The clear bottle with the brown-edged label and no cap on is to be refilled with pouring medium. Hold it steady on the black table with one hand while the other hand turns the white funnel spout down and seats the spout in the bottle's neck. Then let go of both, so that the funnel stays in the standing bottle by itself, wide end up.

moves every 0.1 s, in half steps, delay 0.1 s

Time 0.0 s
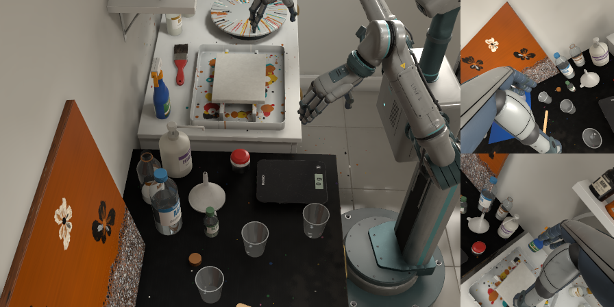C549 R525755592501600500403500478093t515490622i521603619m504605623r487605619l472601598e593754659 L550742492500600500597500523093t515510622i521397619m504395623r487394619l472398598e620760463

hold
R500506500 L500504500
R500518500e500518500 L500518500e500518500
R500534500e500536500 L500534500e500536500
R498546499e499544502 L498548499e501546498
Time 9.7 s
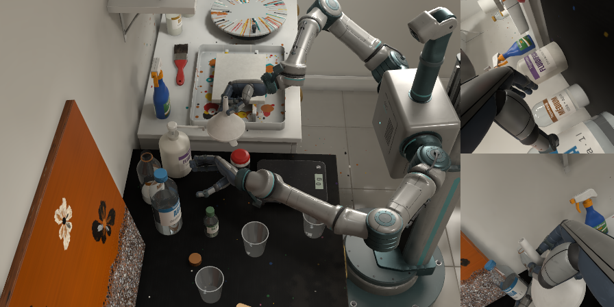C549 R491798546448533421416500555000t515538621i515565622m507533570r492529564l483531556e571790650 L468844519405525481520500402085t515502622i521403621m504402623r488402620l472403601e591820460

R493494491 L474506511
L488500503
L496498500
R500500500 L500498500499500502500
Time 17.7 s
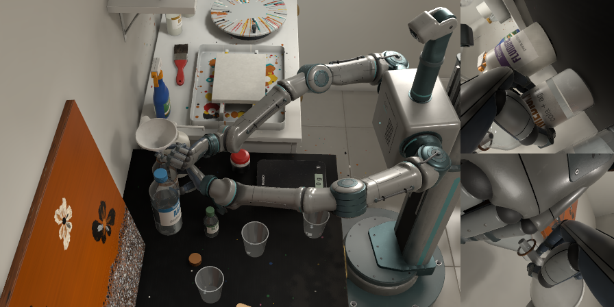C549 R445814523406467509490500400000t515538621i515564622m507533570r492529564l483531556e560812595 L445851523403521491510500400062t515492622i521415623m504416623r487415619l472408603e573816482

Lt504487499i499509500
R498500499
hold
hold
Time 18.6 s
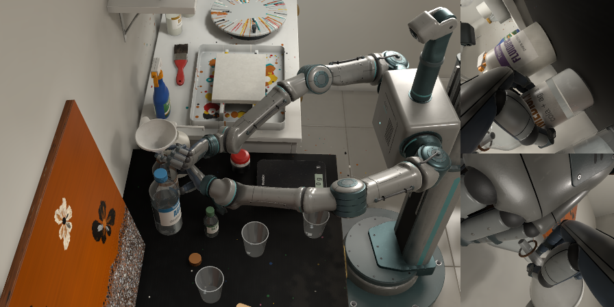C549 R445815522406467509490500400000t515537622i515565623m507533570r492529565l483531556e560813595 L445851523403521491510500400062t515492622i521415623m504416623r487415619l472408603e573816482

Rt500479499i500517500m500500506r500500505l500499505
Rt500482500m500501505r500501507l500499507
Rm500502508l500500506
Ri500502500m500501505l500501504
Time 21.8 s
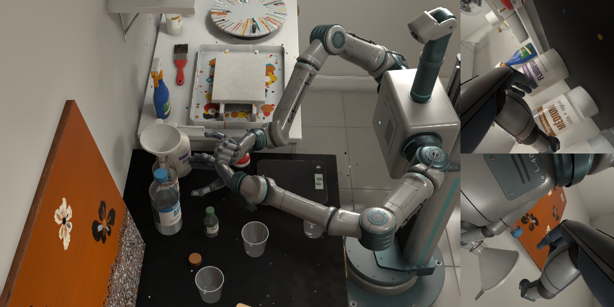C549 R478808521406467510490500401037t515509622i515586622m506536586r491531579l482532570e569783607 L469846523403521490510500400091t515506622i521400620m504399623r487398620l472401600e591822460

L534494497e528490481
L518496499e512496492
L507502499e506502496
Le500500500
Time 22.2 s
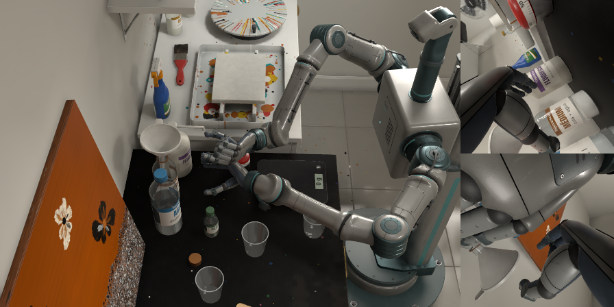C549 R478808522406467510490500401037t515509622i515586622m506536586r491531579l482532570e569783607 L477845522403521491510500400091t515506622i521400620m504399623r487398620l472401600e597822456

hold
hold
R500500500
hold
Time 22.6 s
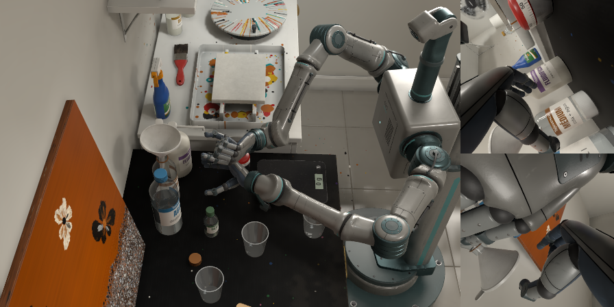C549 R478808522406467510489500401037t515509622i515586622m506536586r491531579l482532570e569783607 L477845522403521491510500400091t515506622i521400620m504399623r487398620l472401600e597822456

L500500500
hold
hold
hold
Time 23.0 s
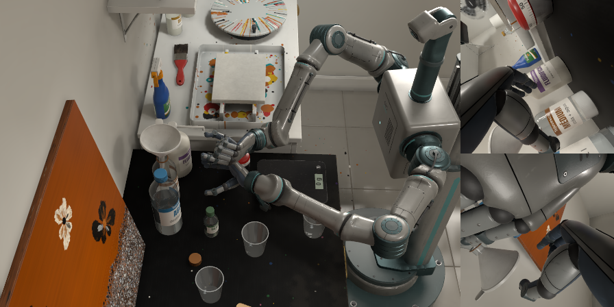C549 R478808521406467510489500401037t515509622i515586622m506536586r491531579l482532570e569783607 L477845522403521491510500400091t515506622i521400620m504399623r487398620l472401600e597822456

hold
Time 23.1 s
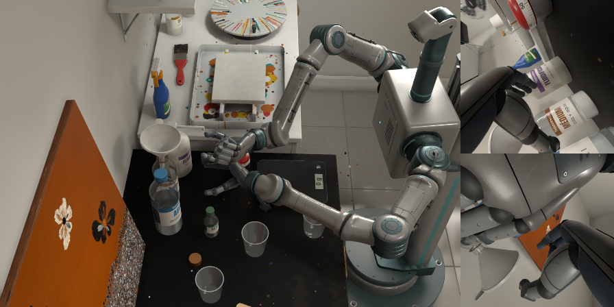C549 R478808521406467510489500401037t515509622i515586622m506536586r491531579l482532570e569783607 L477845522403521491510500400091t515506622i521400620m504399623r487398620l472401600e597822456

hold
hold
hold
hold
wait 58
done
